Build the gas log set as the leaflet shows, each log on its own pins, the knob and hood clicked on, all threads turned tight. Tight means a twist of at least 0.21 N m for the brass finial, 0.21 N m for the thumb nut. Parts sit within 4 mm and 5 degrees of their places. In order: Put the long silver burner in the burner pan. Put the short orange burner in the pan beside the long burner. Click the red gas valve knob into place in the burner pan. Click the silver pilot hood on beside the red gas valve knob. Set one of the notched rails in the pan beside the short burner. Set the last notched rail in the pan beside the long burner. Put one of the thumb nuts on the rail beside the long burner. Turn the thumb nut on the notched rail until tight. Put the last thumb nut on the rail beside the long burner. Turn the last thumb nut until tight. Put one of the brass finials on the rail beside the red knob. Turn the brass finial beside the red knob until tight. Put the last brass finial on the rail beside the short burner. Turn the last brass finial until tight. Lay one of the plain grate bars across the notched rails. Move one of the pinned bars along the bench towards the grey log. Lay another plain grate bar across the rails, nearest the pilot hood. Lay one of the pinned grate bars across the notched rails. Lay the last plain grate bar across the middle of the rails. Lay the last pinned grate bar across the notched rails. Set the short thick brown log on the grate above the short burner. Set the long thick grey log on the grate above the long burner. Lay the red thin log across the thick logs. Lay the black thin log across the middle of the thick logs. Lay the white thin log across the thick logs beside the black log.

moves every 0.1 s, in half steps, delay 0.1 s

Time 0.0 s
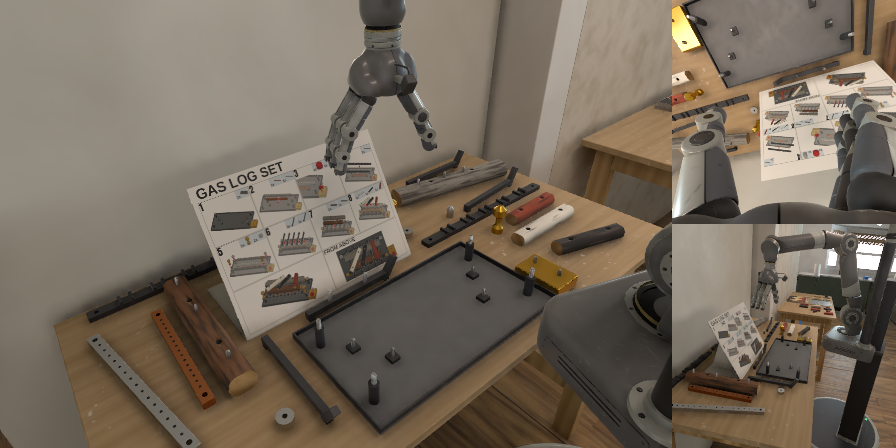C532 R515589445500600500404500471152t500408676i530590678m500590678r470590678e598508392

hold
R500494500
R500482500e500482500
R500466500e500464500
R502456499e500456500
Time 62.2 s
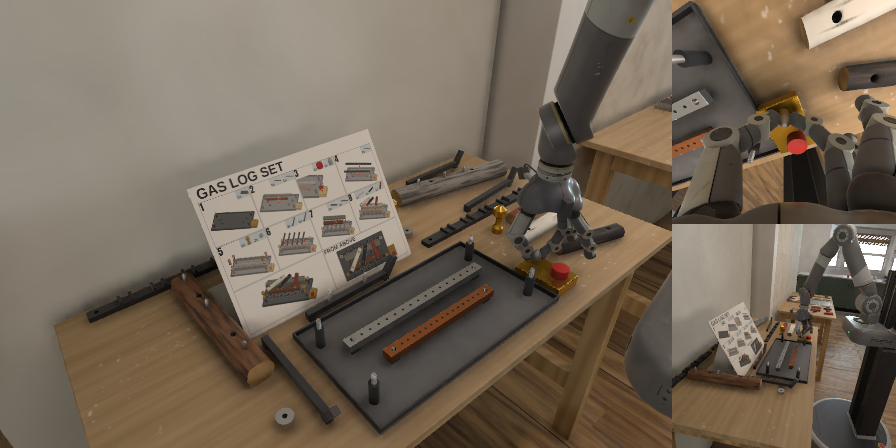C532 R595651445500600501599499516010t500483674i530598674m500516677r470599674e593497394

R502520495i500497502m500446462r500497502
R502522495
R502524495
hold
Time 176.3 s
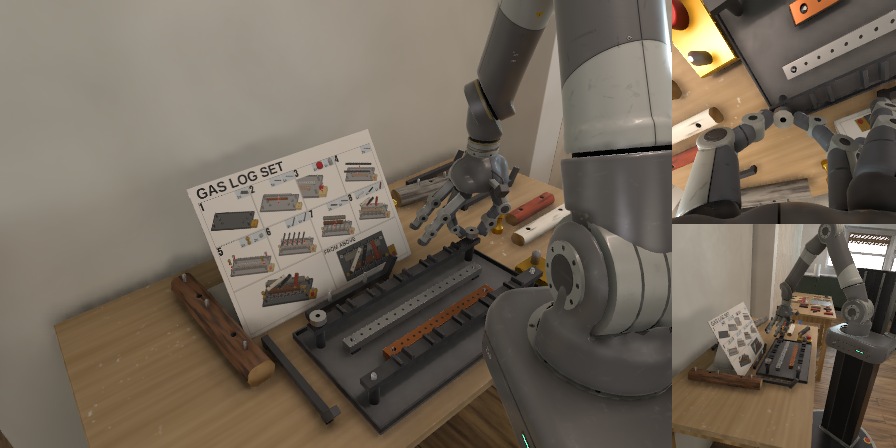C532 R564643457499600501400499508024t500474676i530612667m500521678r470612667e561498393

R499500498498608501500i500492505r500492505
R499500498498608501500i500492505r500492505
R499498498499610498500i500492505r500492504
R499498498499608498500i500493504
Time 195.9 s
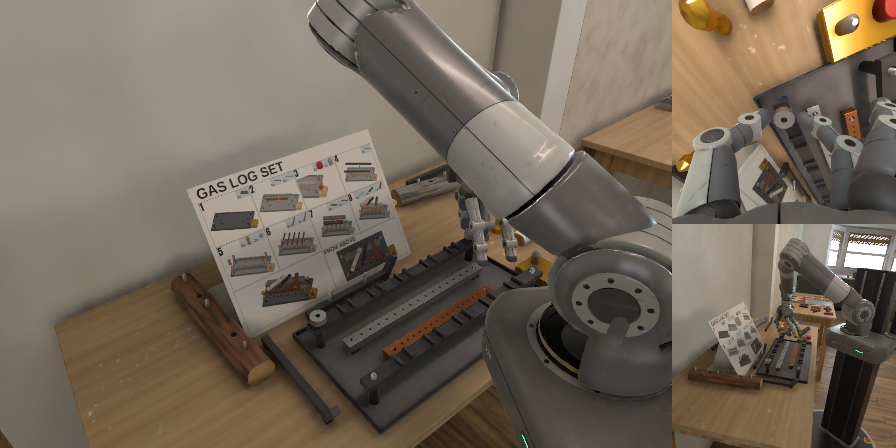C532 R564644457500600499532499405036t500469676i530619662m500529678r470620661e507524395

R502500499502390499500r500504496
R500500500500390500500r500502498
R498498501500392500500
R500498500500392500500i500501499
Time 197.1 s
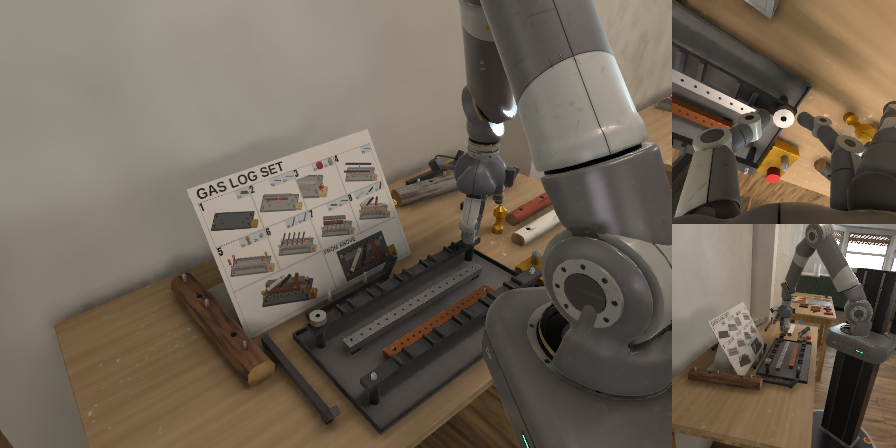C532 R564644457500600501536499593037t500469676i530625657m500529678r470625657e540503394

R500500500500392500500
R500500500500392500500
R500500500500392500500
R500500500500390500500
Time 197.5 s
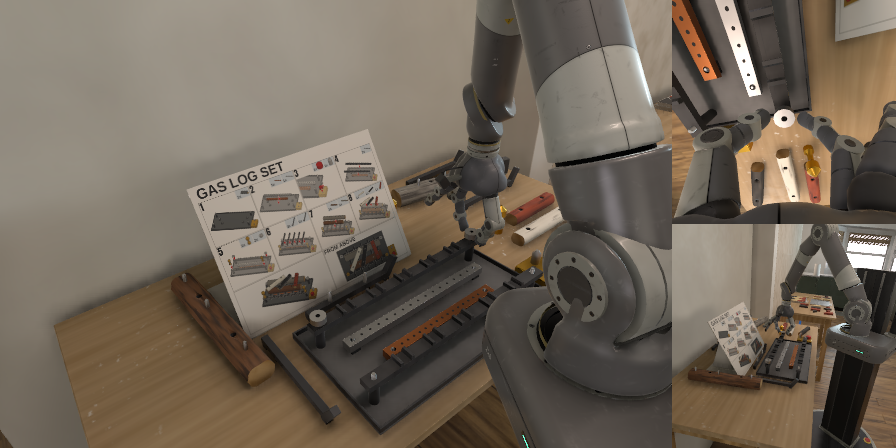C532 R564644457500600500453499588037t500469676i530625657m500529678r470625657e549500394

R499500498498392501500
R499500498498392501500t500506500m500494500
R500500500500392500500
R500500500500418500500t500506500
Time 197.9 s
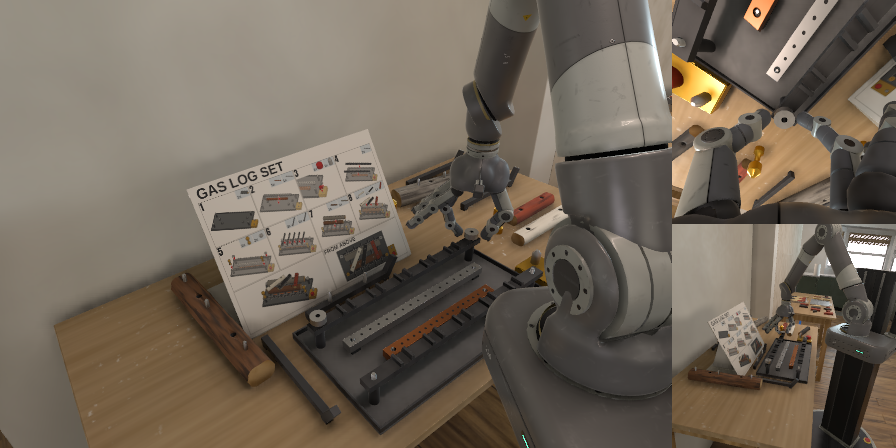C532 R564644457500600499401500512030t500472676i530625657m500525678r470625657e559499394

R500498500500462500500t500506500m500499500
Rt500503499m500495498
R500500500t500508497i500495504m500486495r500497503
Rt500513495i500493506m500477492r500493506
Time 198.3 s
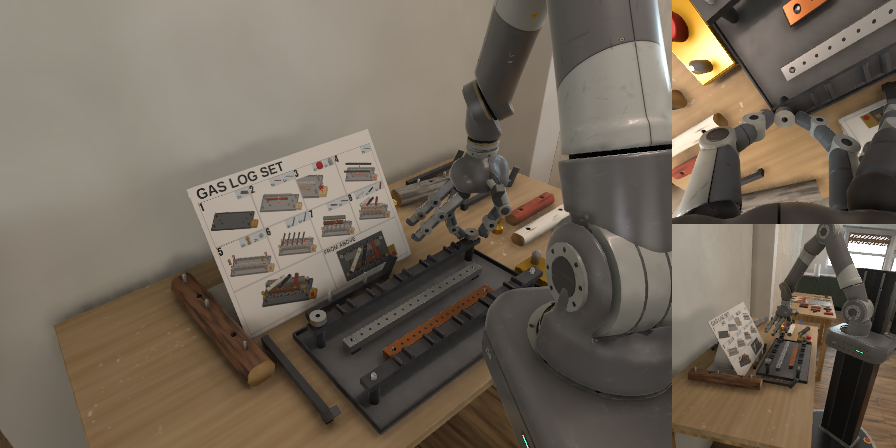C532 R564644457500600499400500495026t500475676i530624657m500524678r470624657e561499394

R500500500500526500500t500515494i500493506m500476491r500491508
R500498500500570500500t500515494i500492506m500476491r500492506
R500498500500600500500t500515494i500492506r500492506
R501500502500610500500i500492506r500493505
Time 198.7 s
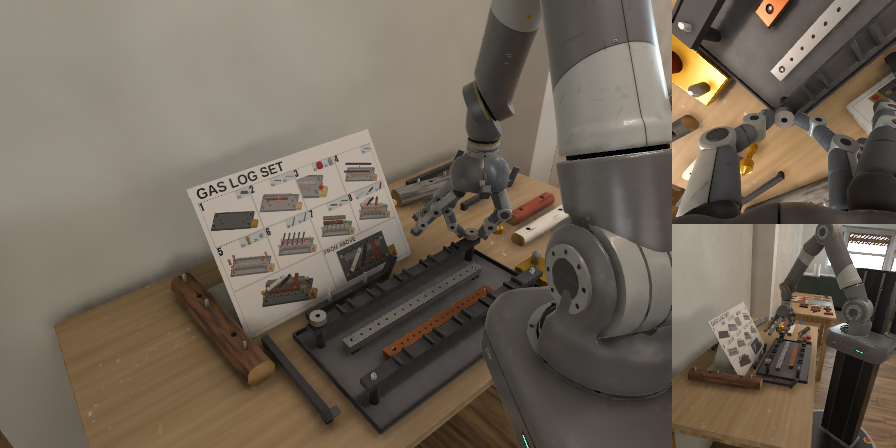C532 R564644457499600499409500541023t500476676i530614665m500523678r470611668e557499394

R501498502500610500500i500492505r500497502
R503498501500610500500i500492505
R503498501500610500500i500492505
R503498501499608498500i500492505
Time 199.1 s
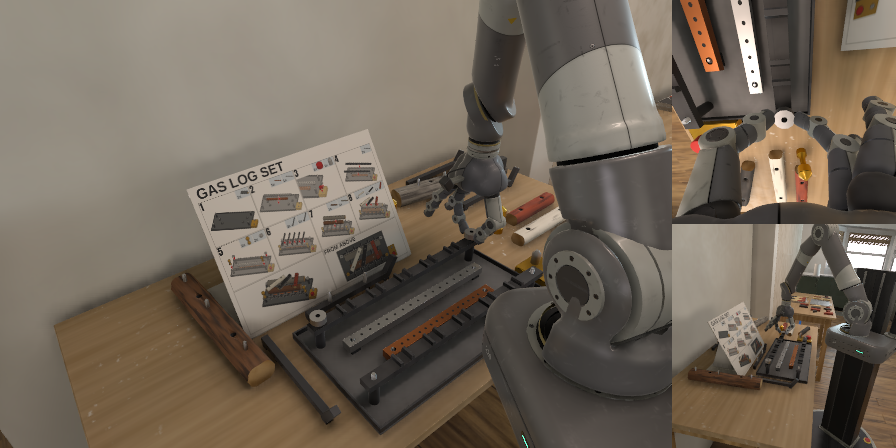C532 R564644457499600500471500596023t500476676i530605671m500523678r470605672e549500394

R503498501499608498500
R503498501500610500500
R504500498500610500500
R504500498499610498500
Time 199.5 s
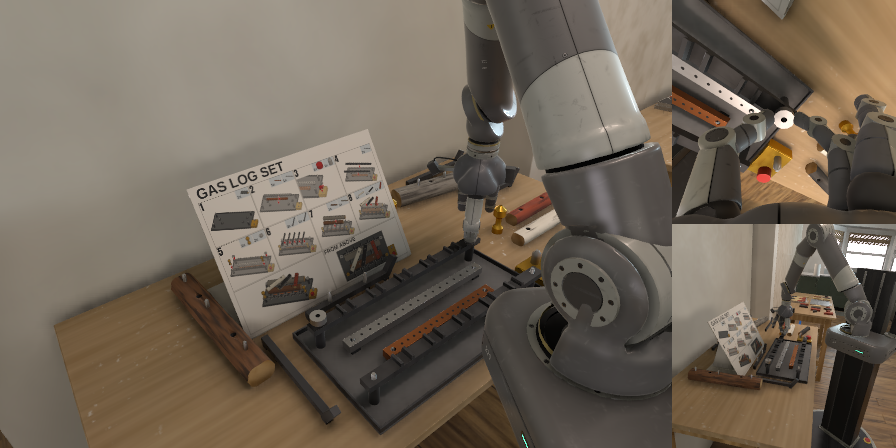C532 R564644457499600501553500585023t500476676i530599675m500522678r470605672e540503394

R504498498499610498500
R504500498500608500500
R504500498500608500500
R503498497499610498500
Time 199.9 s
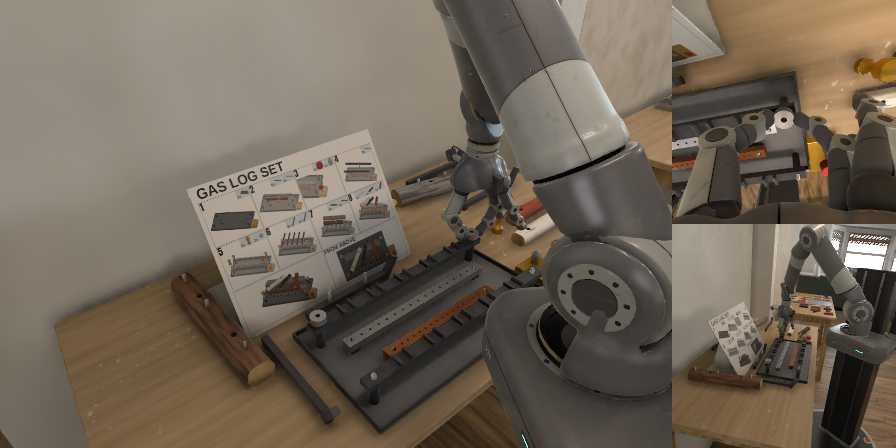C532 R564644457500600501599500516023t500475676i530599675m500522678r470605672e528508394

R501500497499610498500
R501500497500608500500
R501498497500608500500
R501500497500610500500
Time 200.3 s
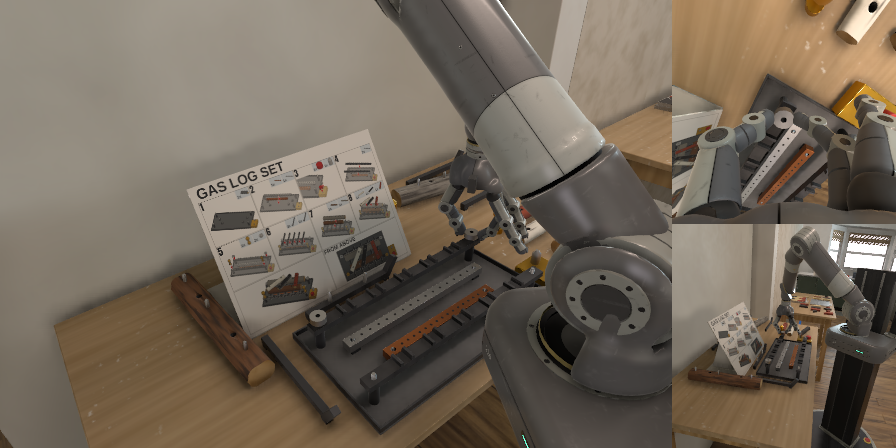C532 R564644457501600501577500436023t500475676i530599675m500522678r470605672e515516394

R501500497500610500500t500508497m500489496r500501499
R501498497498610501500t500499500m500499500r500501500
R500500500498584501500t500499500m500501500
R500500500500538500500t500498500m500503500r500502499
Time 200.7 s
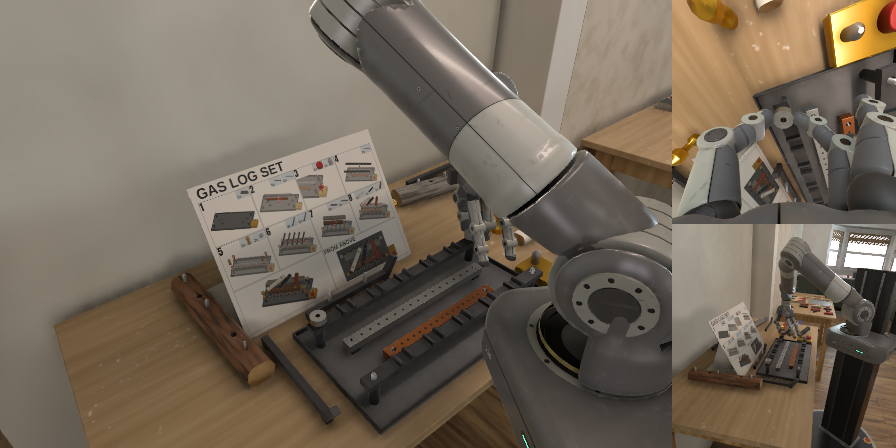C532 R564644457501600499516499401026t500474676i530599675m500523678r470604673e505526394

Rt500497500m500503500
Rt500495500i500507496m500505500r500506496
Ri500515491r500511492
R500500500500498500500t500498500i500519487r500513490
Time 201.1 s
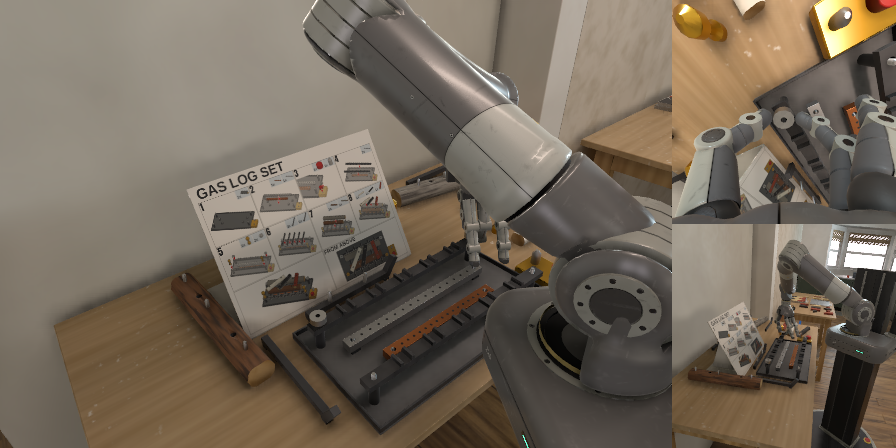C532 R564644457501600500507500400034t500470676i530602673m500527678r470608670e503528395

R500500500500466500500i500516488r500513490
R502500499500422500500i500509493r500509492
R502498499500398500500i500507494r500506495
R502498499500392500500i500504496r500503497
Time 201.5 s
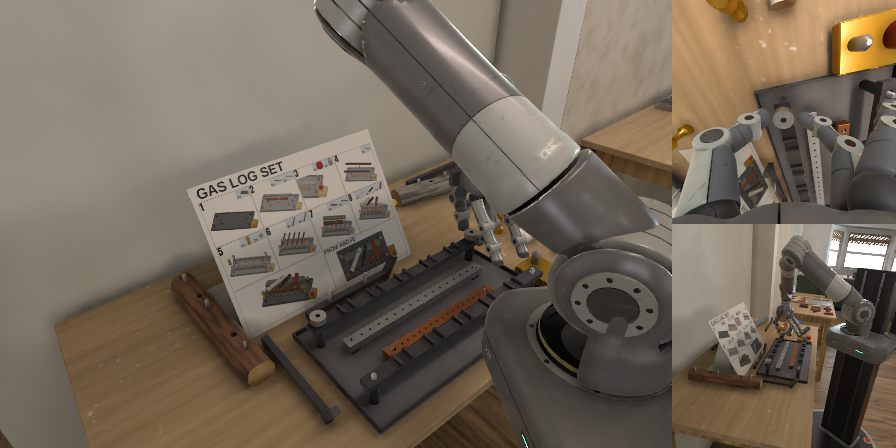C532 R564644457501600500554499416037t500469676i530622659m500529678r470623659e510521394

R500498500500392500500i500502498
R500500500500392500500i500505496
R500500500500392500500i500505496r500501499
R500498500500392500500
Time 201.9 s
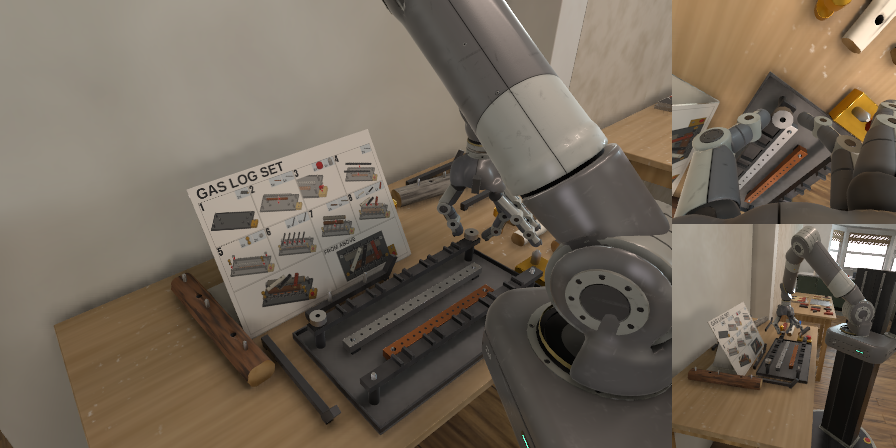C532 R564644457501600500599499485037t500469676i530624658m500529678r470624657e522511394

R500498500501392502500
R500498500501392502500
R500498500500394500500
R499500498500394500500t500502500m500498500
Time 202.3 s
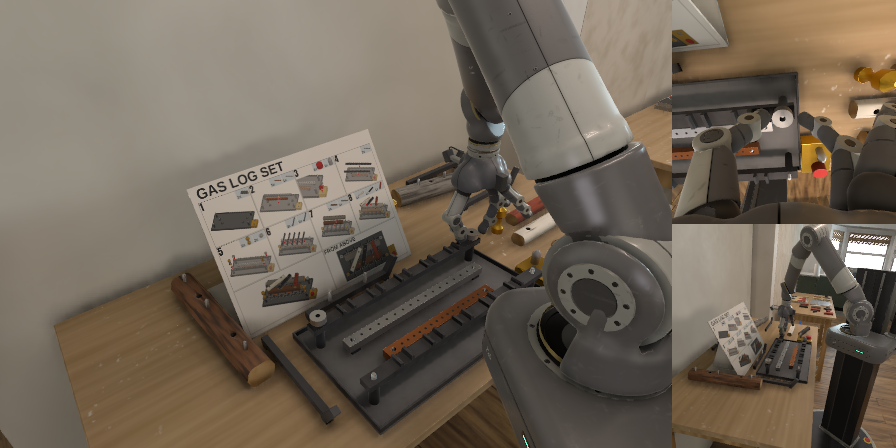C532 R564644457500600501577500564037t500469676i530623658m500529678r470624657e535505394

R499500498500392500500t500505500m500495500
R502498499500394500500t500505500m500495500
R500498500500428500500t500505500m500495500
R500500500500472500500t500505500m500495500
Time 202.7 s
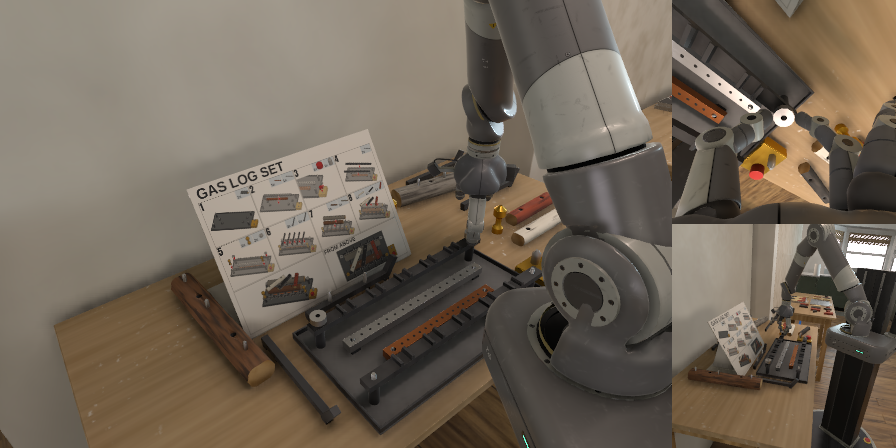C532 R564644457500600501515499599028t500473676i530623658m500524678r470624657e544501394

Rt500501500m500495500
Rt500510496i500500499m500484494r500498502
Rt500525489i500497502m500463481r500494505
R500500500500512500500t500539479i500494505m500446464r500493506
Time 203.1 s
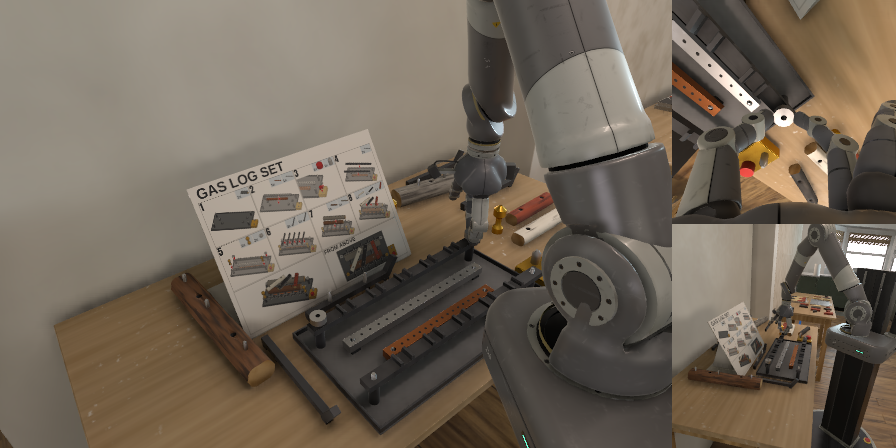C532 R564644457500600500513500599023t500475676i530620661m500521678r470623659e544502394

R500500500500526500500t500539478i500493505m500445462r500492506
R500498500500534500500t500539479i500494504r500492506
R500498500500536500500i500496503r500492506
R501498502500536500500i500499500r500492505
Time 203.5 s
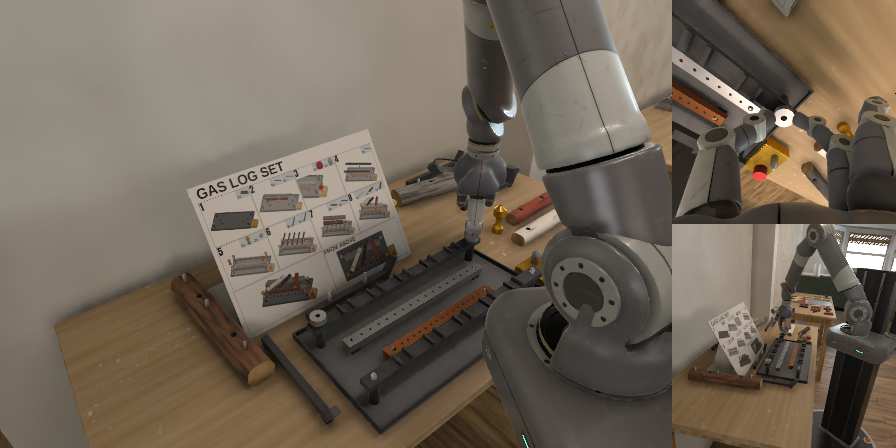C532 R564644457500600501535499594021t500477675i530607671m500521677r470613666e541502394

R501498502500536500500r500492505
R501498502500536500500i500501499r500492505
R501498502500536500500r500492505
R501498502500536500500r500492505
